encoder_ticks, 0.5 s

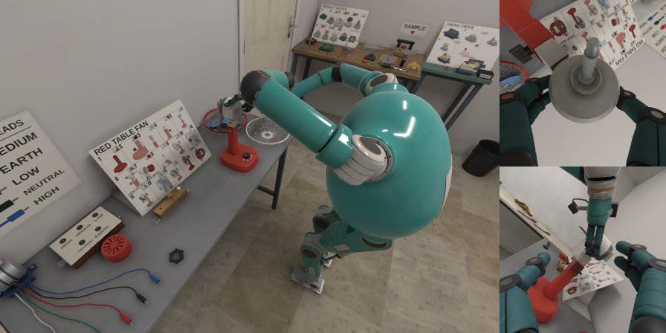R joints 74 68 -80 83 26 71 90, 501 -130 223, -1 96 28, 64 -21 74, 90, tips 0 -54 146, 12 53 147, -12 53 147. L joints 128 29 -97 99 -121 106 163, 572 45 275, 73 48 -48, 0 71 71, 74, tips 0 48 146, 12 -44 146, -12 -44 146. Torso joints 432. Base. Camera 88 746 796, 34 -61 -71, -86 -51 2
2884,2817,1139,2998,2344,2856,3068,90,0,-54,146,12,53,147,-12,53,147,3503,2381,948,3171,666,3257,3898,74,0,48,146,12,-44,146,-12,-44,146,432,0,0,2048

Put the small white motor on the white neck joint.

2884,2817,1139,2998,2343,2856,3068,90,0,-54,145,12,52,147,-12,52,147,3500,2379,946,3170,663,3256,3899,84,0,53,145,12,-49,147,-12,-49,147,432,0,0,2048
